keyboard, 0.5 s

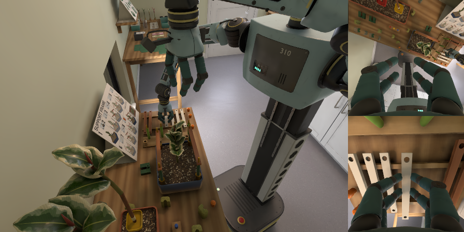R -95 788 891, 0 100 1, -100 0 -10, 12, tips 18 -13 130, 19 15 131, -19 14 131, -19 -14 131. L 13 239 399, 0 100 0, -45 0 89, 30, tips 19 23 131, 19 -23 131, -19 -23 131, -19 23 131. Base. Camera 834, -4 65 76, 100 6 0

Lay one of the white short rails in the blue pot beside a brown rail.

R> d36 r93 s62 e32 x12 L> x1
